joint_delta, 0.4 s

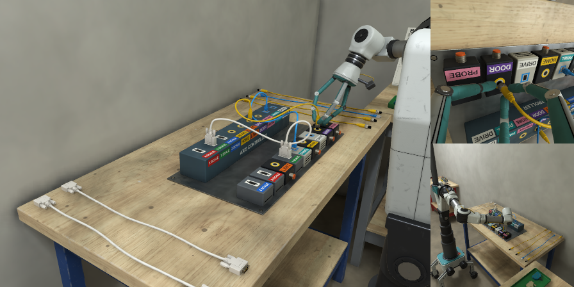R joints 115 105 -123 81 -64 75 90, 386 -573 74, 27 43 -86, 41 76 51, 20, tips 0 -19 200, 11 12 201, -10 11 201. Torso joints 371. Base. Camera -22 609 532, 53 -74 -41, -82 -58 0

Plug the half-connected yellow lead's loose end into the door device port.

R457454588589299543686506t500500500i470493488m530494488 B500500500
